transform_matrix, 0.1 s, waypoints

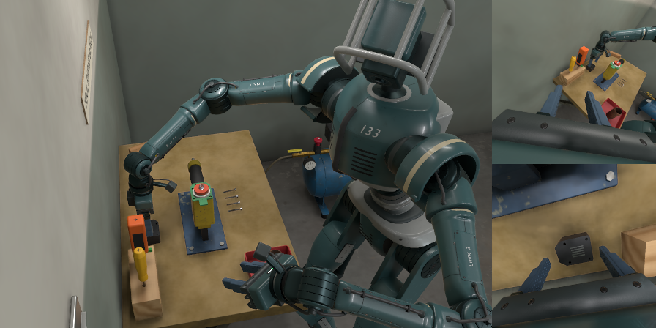R 568 -335 62, 0 0 -100, 26 97 0, 92. L 517 188 333, 34 -80 -49, -92 -40 1, 44. Base. Camera 808 826 1147, -35 -71 -61, -89 45 -1
right matrix: -0.966 0.257 -0.003 0.568 0.257 0.966 -0.002 -0.335 0.003 -0.002 -1.000 0.062; gripper: 0.092
left matrix: 0.198 -0.918 0.344 0.517 -0.443 -0.397 -0.804 0.188 0.874 0.006 -0.485 0.333; gripper: 0.044
base: 0.000 0.000 0.000

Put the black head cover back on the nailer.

right matrix: -0.967 0.256 -0.005 0.568 0.256 0.967 -0.002 -0.335 0.004 -0.003 -1.000 0.058; gripper: 0.088
left gripper: 0.043
base: 0.000 0.001 0.000
